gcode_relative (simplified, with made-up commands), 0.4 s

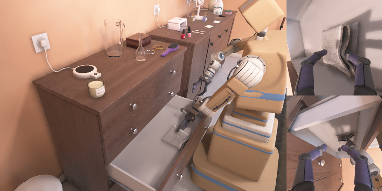R 384 -107 217, 24 60 -77, -93 38 0, 38, tips 0 -28 146, 0 27 147. L 377 168 60, 29 63 -72, -5 -74 -67, 38, tips 0 28 146, 0 -27 147. Camera 28 1172 1020, 45 -70 -55, -84 -54 1

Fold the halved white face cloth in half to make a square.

T1 G91 G1 X0.0 Y0.0 Z0.0 A0.0 B0.0 C0.0 S38.4
T2 G91 G1 X-3.1 Y-30.4 Z32.2 A-13.4 B1.1 C-0.4 S37.8
